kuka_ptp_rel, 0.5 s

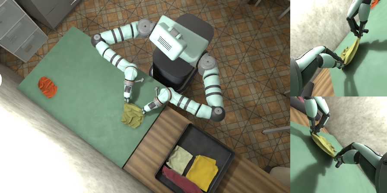R joints 105 66 -70 129 59 -83 103, 604 -64 46, 36 13 -92, 87 31 38, 0, tips 15 46 102, 17 52 106, 4 29 99. L joints 116 68 -84 129 56 -76 109, 602 64 45, 36 -13 -92, -87 31 -38, 0, tips 14 -37 105, 19 -46 106, 3 -39 105. Torso joints 39. Base. Camera 761 195 1245, -20 -15 -97, -57 82 -1

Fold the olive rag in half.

R: PTP_REL {A1 -1.31, A2 0.08, A3 -2.28, A4 5.37, A5 -2.68, A6 -4.03, A7 6.09}
L: PTP_REL {A1 -1.24, A2 -0.31, A3 -2.06, A4 5.14, A5 -2.90, A6 -4.52, A7 6.33}
